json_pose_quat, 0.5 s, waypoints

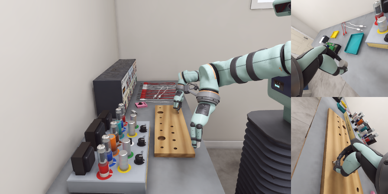R 519 -227 41, 0 1 -100, 57 82 1, 0, tips 15 30 90, 16 45 92, 6 37 59. L 535 301 181, 1 0 -100, -43 -90 0, 11, tips 14 -23 104, 13 -56 105, 5 -37 56. Base. Camera 656 765 494, 5 -94 -35, -100 -4 -3
{"right": {"position": [0.519, -0.227, 0.041], "rotation": [0.001, 0.298, 0.954, 0.003], "gripper": 0.000, "thumb": [0.015, 0.030, 0.090], "index": [0.016, 0.045, 0.092], "middle": [0.006, 0.037, 0.059]}, "left": {"position": [0.535, 0.301, 0.181], "rotation": [0.002, -0.976, 0.218, -0.003], "gripper": 0.011, "thumb": [0.014, -0.023, 0.104], "index": [0.013, -0.056, 0.105], "middle": [0.005, -0.037, 0.056]}, "base": [0.000, 0.000, 0.000]}

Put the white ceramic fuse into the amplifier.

{"right": {"position": [0.525, -0.178, 0.110], "rotation": [0.001, 0.298, 0.955, 0.003], "thumb": [0.015, 0.033, 0.089], "index": [0.017, 0.042, 0.091], "middle": [0.005, 0.037, 0.058]}, "left": {"gripper": 0.000, "thumb": [0.013, -0.027, 0.103], "index": [0.014, -0.052, 0.104], "middle": [0.005, -0.037, 0.057]}}
